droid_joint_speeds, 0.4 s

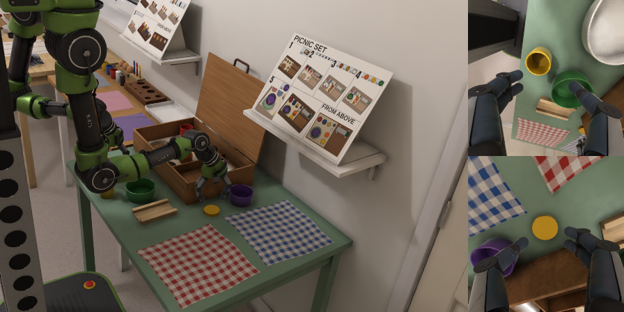R joints -6 -1 99 -18 -62 -151, 521 -209 72, 0 0 -100, -94 34 0, 56, tips 0 -36 145, 12 36 147, -12 36 147. L joints -55 -29 130 -30 -82 -109, 248 48 114, -6 -15 -99, 96 25 -10, 72, tips 0 45 145, 12 -44 147, -12 -44 147. Torso joints 678. Base. Camera -219 -1369 1027, 50 71 -49, 84 -53 9

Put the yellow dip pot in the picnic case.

[0.00, 0.00, 0.00, 0.00, 0.00, 0.00, 0.55, 0.000, 0.000, 0.000, 0.000, 0.000, 0.000, 0.000, 0.000, 0.000, -0.23, -0.07, -0.12, -0.07, 0.05, 0.30, 0.43, 0.000, 0.000, 0.000, 0.000, 0.000, 0.000, 0.000, 0.000, 0.000, 0.000, 0.000, 0.000, 0.000]
